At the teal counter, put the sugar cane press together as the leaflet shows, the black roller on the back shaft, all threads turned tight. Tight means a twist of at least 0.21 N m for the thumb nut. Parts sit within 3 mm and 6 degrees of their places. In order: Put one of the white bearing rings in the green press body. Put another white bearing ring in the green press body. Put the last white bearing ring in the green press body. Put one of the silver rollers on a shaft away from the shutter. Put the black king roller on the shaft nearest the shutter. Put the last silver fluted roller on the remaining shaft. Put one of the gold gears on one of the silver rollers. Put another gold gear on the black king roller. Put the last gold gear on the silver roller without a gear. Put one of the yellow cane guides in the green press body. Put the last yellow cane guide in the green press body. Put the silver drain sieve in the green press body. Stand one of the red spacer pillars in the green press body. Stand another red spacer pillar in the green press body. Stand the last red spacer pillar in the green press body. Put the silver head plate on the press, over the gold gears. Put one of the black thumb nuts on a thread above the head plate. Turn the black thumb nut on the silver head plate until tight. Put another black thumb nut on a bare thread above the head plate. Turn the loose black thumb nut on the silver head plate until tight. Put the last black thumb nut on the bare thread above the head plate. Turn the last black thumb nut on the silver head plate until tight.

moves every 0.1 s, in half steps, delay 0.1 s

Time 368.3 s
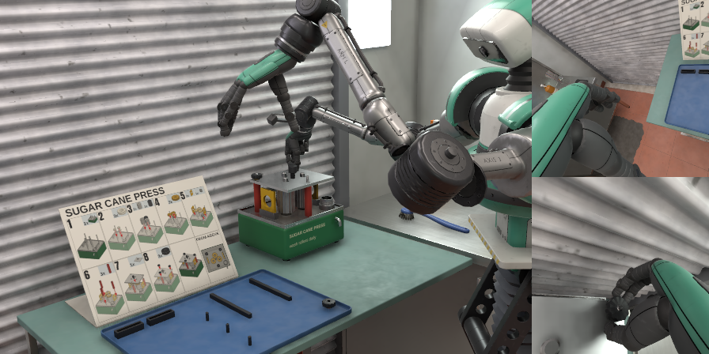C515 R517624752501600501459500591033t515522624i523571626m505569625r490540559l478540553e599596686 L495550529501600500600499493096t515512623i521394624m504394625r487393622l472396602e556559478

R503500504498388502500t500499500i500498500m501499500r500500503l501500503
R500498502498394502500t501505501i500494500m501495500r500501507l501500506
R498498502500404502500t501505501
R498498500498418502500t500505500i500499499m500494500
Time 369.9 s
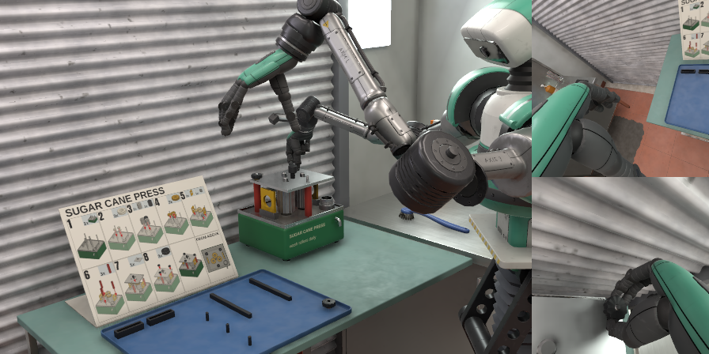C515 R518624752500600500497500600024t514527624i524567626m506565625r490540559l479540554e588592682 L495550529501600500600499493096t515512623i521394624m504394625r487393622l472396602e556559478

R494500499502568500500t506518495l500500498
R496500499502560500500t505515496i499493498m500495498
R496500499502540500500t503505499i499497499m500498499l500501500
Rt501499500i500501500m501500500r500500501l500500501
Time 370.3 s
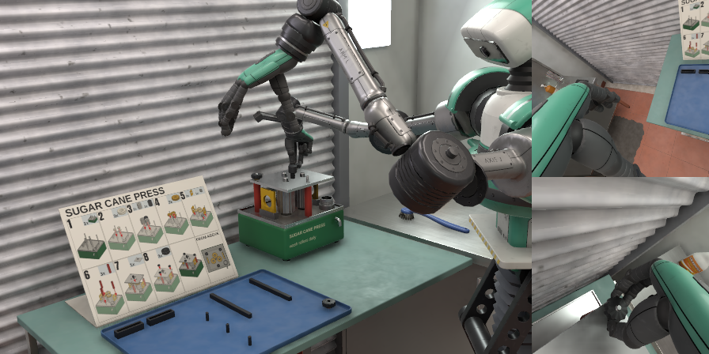C515 R518624752500600501541499591023t513527624i524566625m505564625r490541557l479540552e575580677 L495550529501600500600499493096t515512623i521394624m504394625r487393622l472396602e556559478

Rt501498500i500501500m500501500
Rt501498500i500502500m500501500
Rt502497500i500502500m500502500
Rt502496500i500503500m500503499
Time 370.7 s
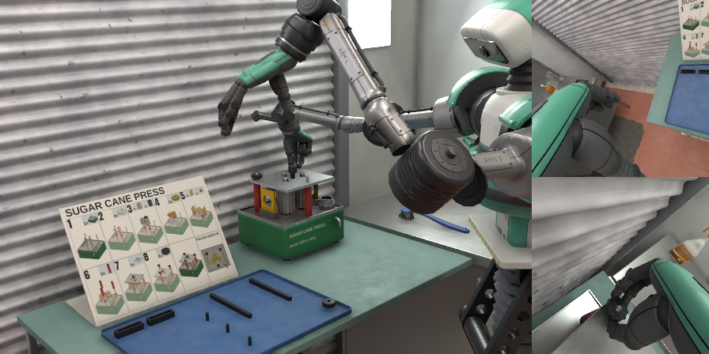C515 R518624752500600501544499590028t512525624i524568625m505567625r490541558l478540553e575579677 L495550529501600500600499493096t515512623i521394624m504394625r487393622l472396602e556559478

Rt502496500m500503499
R498500500500490500500t501496500
R500500500500468500500m500501500
R502500502500450500500t500499500
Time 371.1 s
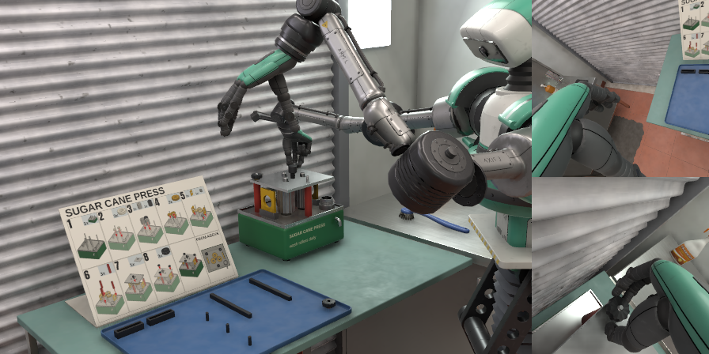C515 R517624752500600501542499591034t514521624i524571625m505570624r490541558l478540553e575580677 L494550529501600500600499493096t515512623i521394624m504394625r487393622l472396602e556559478

R504500501500440498500m500499500
R505500503498426498500t499500501
R504500501498406500500
R504500501500394500500t499501501
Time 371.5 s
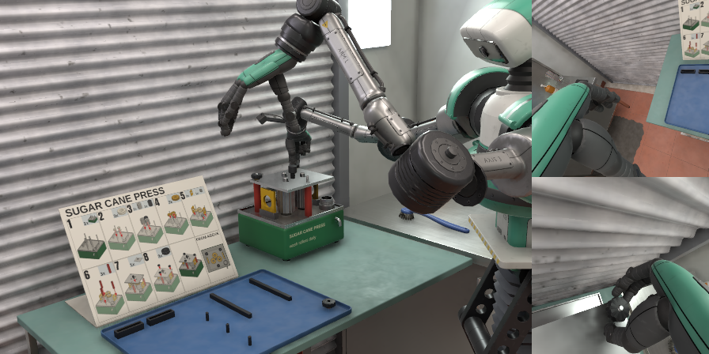C515 R517624752501600501494500600035t514520624i524571625m505569624r490541558l478540553e592594684 L495550529501600500600499493096t515512623i521394624m504394625r487393622l472396602e556559478

R502500502500388500500
R503502504498388500500
R501502504498388502500t500503500i500499500m501501501r500499504l500499504
R501500504498396502500t501507499i500495500m501497501r500499508l500499507
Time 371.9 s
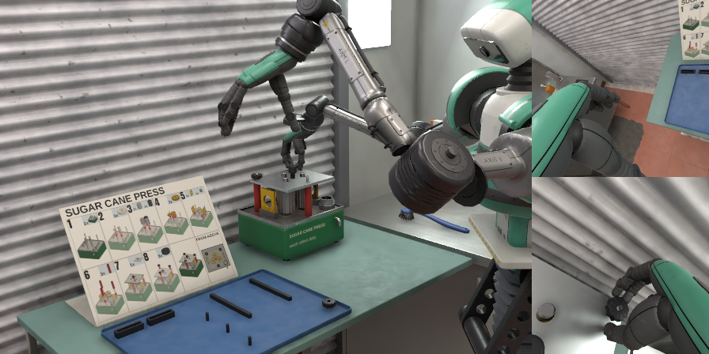C515 R518624752502600501426501568034t514522625i524571625m506569624r490541558l478540553e602594689 L495550529501600500600499493096t515512623i521394624m504394625r487393622l472396602e556559478

R501500504500406502500t500507500
R498500502500420502500t500506500i500495500m500495500
R500500500498450502500t500502500i499498500m500499500
R500500500498488500500t500508498i499495499m500498499r500500499l501500499
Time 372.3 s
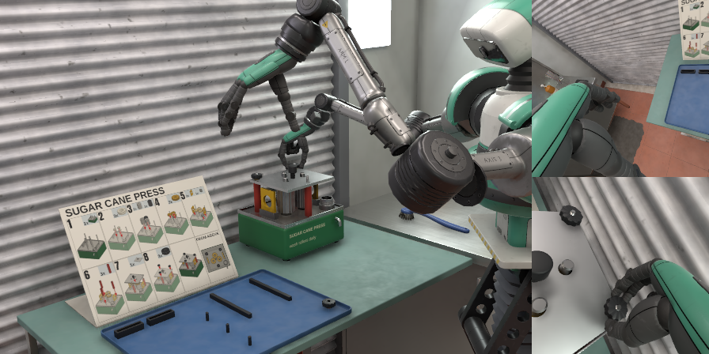C515 R518624753501600501401501513026t516526625i524568626m506567626r490540566l478539560e596585690 L495550529501600500600499493096t515512623i521394624m504394625r487393622l472396602e556559478

R502502500500536500500t500515495i499493498m500495498r500500497l501500497
R502500500500572500500t501518494i499491497m500493497
R502500500500594500500r500500497l501500497
R500500500500606500500t503517495i498489497m499491497r500500497l501500497
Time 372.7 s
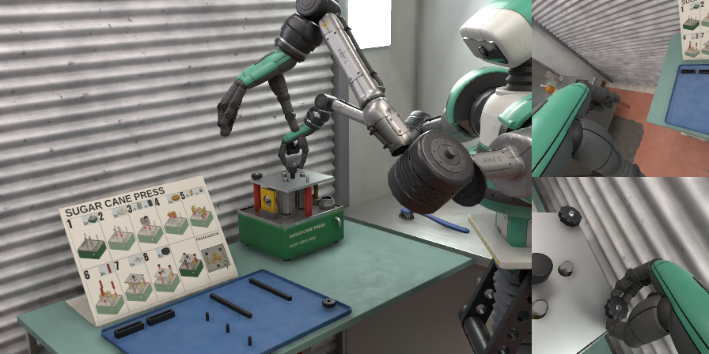C515 R518624752501600500408501540024t514528624i524568625m506567625r491540563l479539557e602592690 L495550529501600500600499493096t515512623i521394624m504394625r487393622l472396602e556559477

R498500500502612500500
R498500498502612500500r499500497l500500498
R498500498502612502500t502518495r499500497l500500498
R498500500500612500500
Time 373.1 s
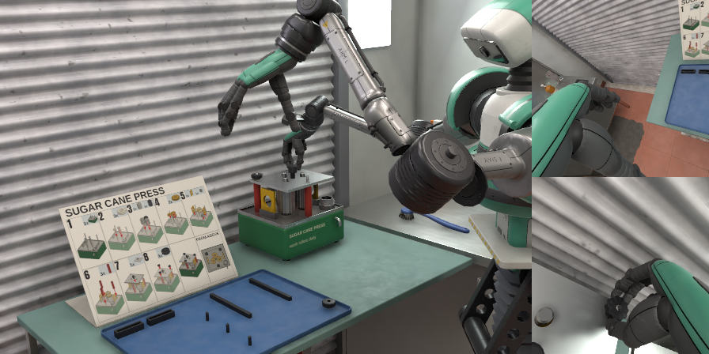C515 R518624752501600501462500592024t515528624i524567625m506566625r490540560l479539554e597595686 L495550529501600500600499493096t515512623i521394624m504394625r487393622l472396602e556559478

R498500500500598500500r500501498l500501498
R498500500500578498500
R498500500502564500500
R498500500502556500500t504515496i499493498m500494498r500501499l500501499
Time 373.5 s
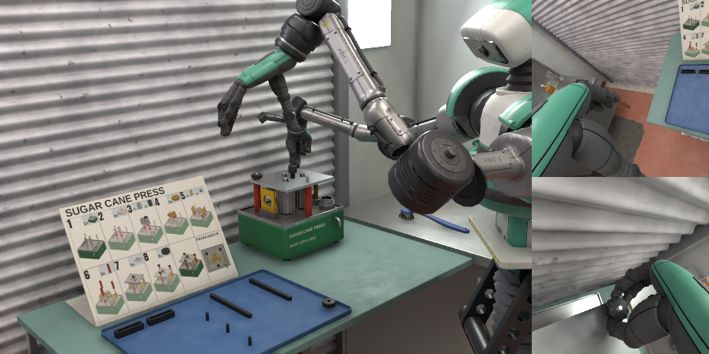C515 R517624752500600500524500597024t513527624i524566625m505566625r490541558l479540552e581586679 L495550529501600500600499493096t515512623i521394624m504394625r487393622l472396602e556559478

R500500498500538500500t502506499i500498499m500498499r500500499l500500499
R500500498500514498500t501500500i500501500m500501500r500499500l500500501
R500500500500482498500t500499500i500501500r500499501l500499501
R500500502500458500500t501498500i500502500m500501500
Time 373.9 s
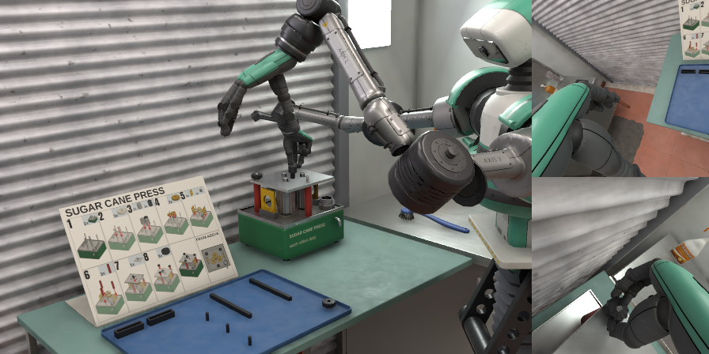C515 R517624752501600501543499590026t512526624i524568625m505567625r490540557l478541552e576581677 L494550529501600500600499493096t515512623i521394624m504394625r487393622l472396602e556559478

R502500502500444500500t501497500i500502500m500502500
R502500500498436500500t500496500i500503500m500503500
R502502500498418500500
R502502502498402500500t499497500
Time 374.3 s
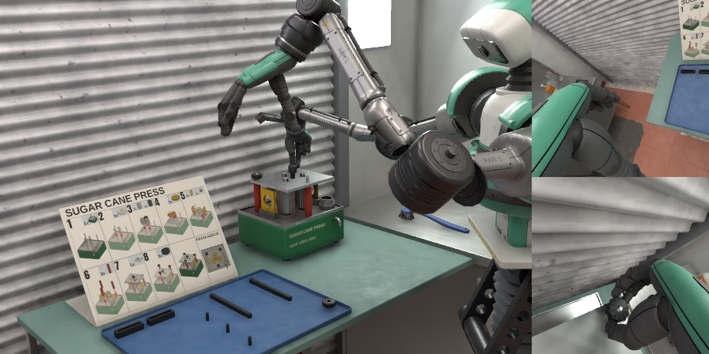C515 R517624752500600501504499600032t513523624i524570625m505570625r490540558l478540553e590593683 L495550529501600500600499493096t515512623i521394624m504394625r487393622l472396602e556559478

R504500501500390500500t500498500r500500502l501500501
R504500501500388500500
R503500504500388500500
R501500504498390500500t501504500i499497500m501497500r500500507l500499506
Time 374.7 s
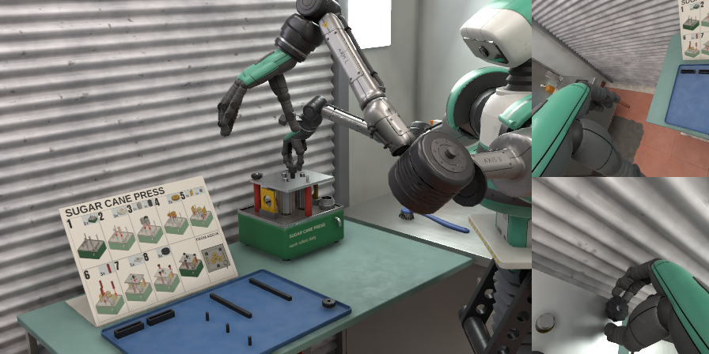C515 R518624752502600501435500576035t514521624i524571625m505571625r490540560l479540554e602595688 L495550529501600500600499493096t515512623i521394624m504394625r487393622l472396602e556559478

R501500504498398502500t501505500i499495500m501495500
R498498502498408502500t501505500m501495500
R498498500498432502500t500505500i500501500m500495500
R499498496498464502500t500504500i500499500m500494500
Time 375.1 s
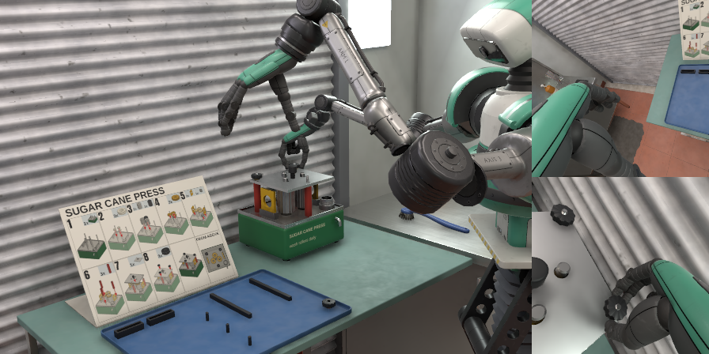C515 R518624753501600502402501518028t515525624i523571626m506566625r490540566l479539559e597585690 L495550529501600500600499493096t515512623i521394624m504394625r487393622l472396602e556559478

R501500494498508500500t500499500m500495500
R503500493498552500500t500503499i501496499m500499499
R503500495498582500500t501510498i500494499m500496498r500501498l500500499
R501502496500600500500t502517496i499492498m499492496r500500497l501500497
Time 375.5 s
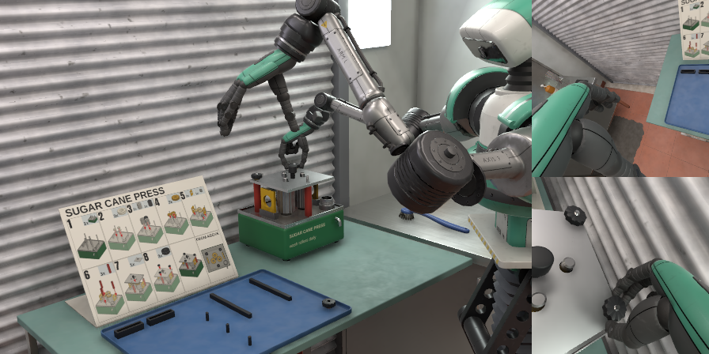C515 R518624753501600501405501531027t514525624i524569626m506565626r490540566l479539559e602591690 L494550529501600500600499493096t515512623i521394624m504394625r487393622l472396602e556559478

R500502498500608500500t503517495i499492498m499488495
R498502498500612502500t503517495i499491497r500500497
R498500498500612502500i499492498r500500497l501501497
R498500498500614500500
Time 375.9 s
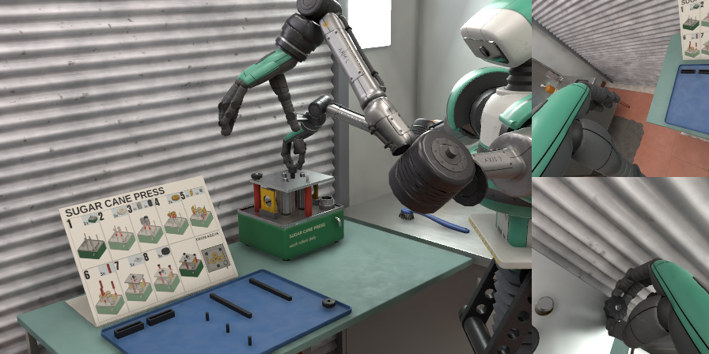C515 R518624752500600501451500587024t514527624i524567625m506564625r490540563l479539557e599595687 L495550529501600500600499493096t515512623i521394624m504394625r487393622l472396602e556559478

R496500499500608500500r500500497
R496500499502590500500r500500497l500500498
R496500499502570498500
R496500501500560498500r499501497l500500498
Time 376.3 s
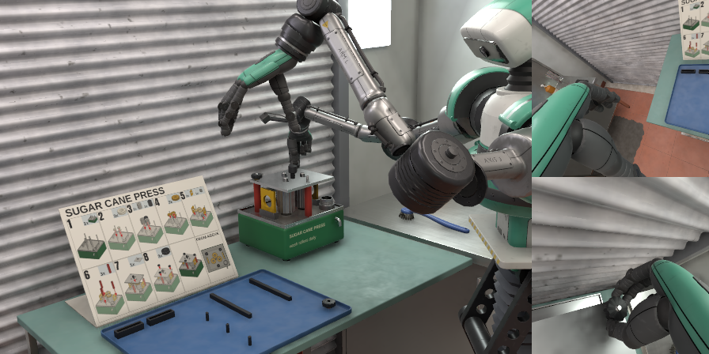C515 R518624752500600501517499599024t513527624i523567625m506564625r491540559l479540553e584588681 L495550529501600500600499493096t515512623i521394624m504394625r487393622l472396602e556559478

R496500499500552500500t503512497i500496499m500493498r500501499
R498498498502532500500t501503500i500499500m500498500r500500501l500500501
Rt501499500i500501500m500501500
Rt501499500i500502500m500501500
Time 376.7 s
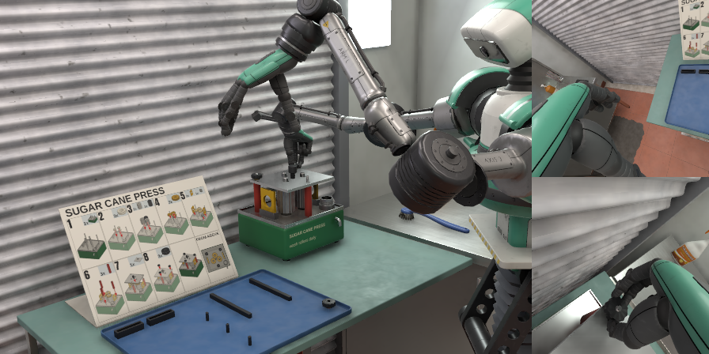C515 R518624752500600501544499590026t512526624i524567625m506565626r491540558l479540553e575579677 L495550529501600500600499493096t515512623i521394624m504394625r487393622l472396602e556559478

R498500498t501498500i500502500m500502500
Rt501498500i500503500m500502500
Rt500497500m500503499
Rt500498500i499500500
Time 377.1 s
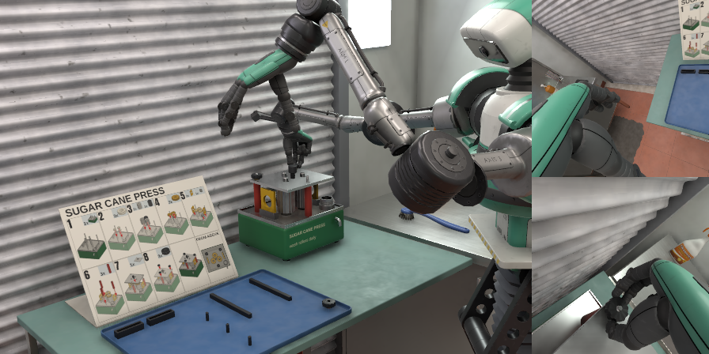C515 R517624752500600501544499590031t513524624i524570625m506568626r491540559l479540554e575578677 L495550529501600500600499493096t515512623i521394624m504394625r487393622l472396602e556559478

R500500500498484500500t500499500i500499500
R500500502498462500500
R504500501500448500500m500499500
R504500501500442500500
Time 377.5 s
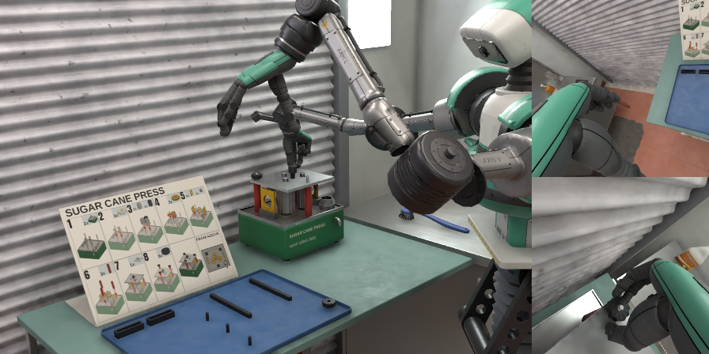C515 R517624752500600501529499596033t513522624i523570625m506570625r491540559l479540554e582587680 L494550529501600500600499493096t515512623i521394624m504394625r487393622l472396602e556559478

R504500501500426500500
R502502502500406500500
R502502502500394500500e588522537
R502502502498390500500
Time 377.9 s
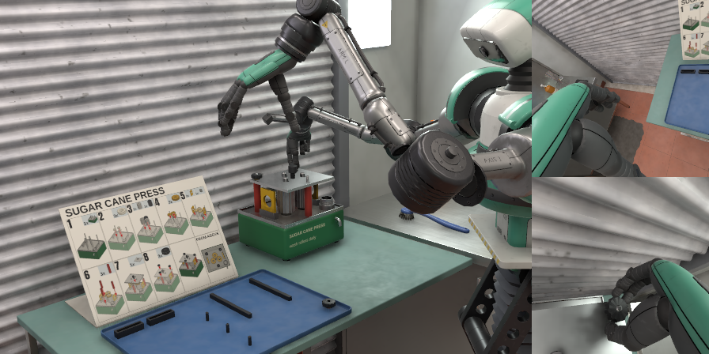C515 R517624752501600501474499596032t514522624i524570625m506569625r491540559l479540554e598595686 L495550529501600500600499493096t515512623i521394624m504394625r487393622l472396602e556559478

R503500504498388500500
R503500504498388500500t501501500i500499500m501499500r499500507l500499506
R501500504498394502500t501505500i500496500m501495500
R498500502498402502500i500501500
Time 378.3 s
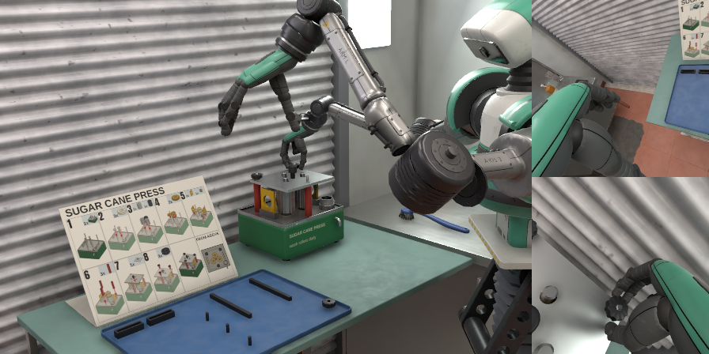C515 R518624752502600501414501551032t514523624i524570625m506569625r490540563l479539557e603591690 L495550529501600500600499493096t515512623i521394624m504394625r487393622l472396602e556559478

R498498500500422502500t501505500m500498500
R499500496498456502500t500501500i500498500m500499500
R499500496498502500500t501507498i500494499m500496498r500500499l500500499
R499500496498548500500t500509498m500495498r500500497l501500497e527548493
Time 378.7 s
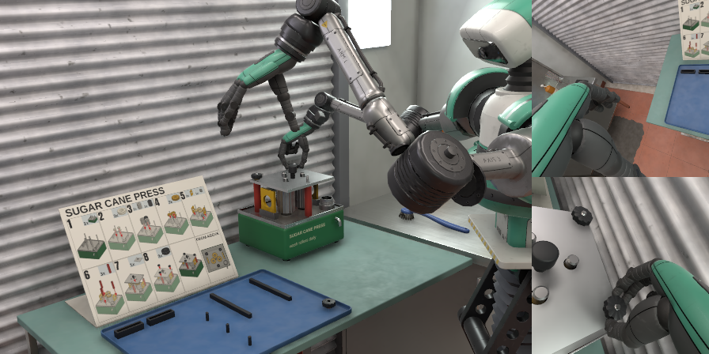C515 R518624753500600501400500509027t515526624i524570625m506566626r490540566l479539560e597585690 L494550529501600500600499493096t515512623i521394624m504394625r487393622l472396602e556559478

R502500498500580500500t501511498i499494499m500494498
R502500498500600500500t503512497i499495499m500494498r500500497
R500500498500610500500t504512497i499494499m500493498r500500497l501500497
R497500496500614502500t503513496i499493498m499492497
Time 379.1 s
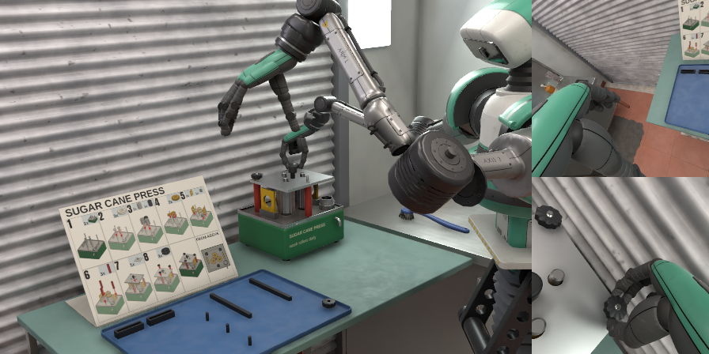C515 R518624752501600500420501560024t514528624i524568625m506566625r490540563l479539557e602595689 L495550529501600500600499493096t515512623i521394624m504394625r487393622l472396602e556559478

R497500496502614502500t503514496i499492498m499492497r500500497
R496500499502614500500t503515496m500491497r500501497l500501498
R496500499502610500500
R496500499502594500500
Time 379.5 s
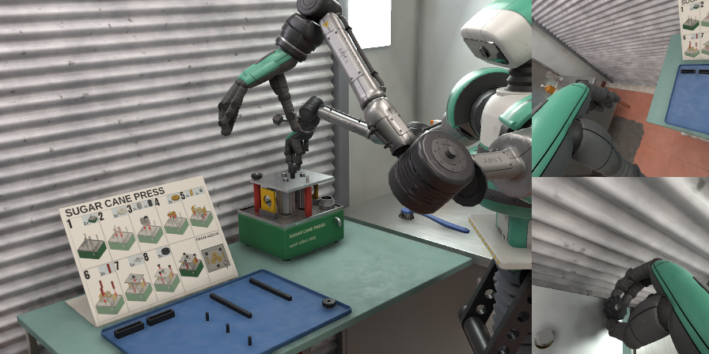C515 R518624752500600500485500599024t513527624i524567625m506564625r490540559l479540554e591594683 L495550529501600500600499493096t515512623i521394624m504394625r487393622l472396602e556559478

R496500499502576500500t505516496r500501498l500501498
R496500501500566500500
R496498501502554500500t503510498i499496499m500495498l500500499
R496498499502530500500t501502500i500499500m500499500r500500501l500499501
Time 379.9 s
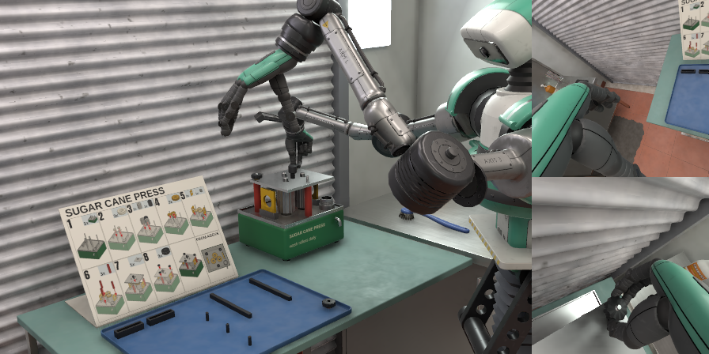C515 R518624752500600500537500593024t513527624i524567625m507565625r490541557l479541552e576581677 L495550529501600500600499493096t515512623i521394624m504394625r487393622l472396602e556559478

R496500501502502500500t500499500i500501500m500501500
R496500501500472500500t500498500i500502500m500501500r500499501
R498500502500452500500t501498500i500502500m500502500
R500500502500442500500t501498500i500503500m500502500
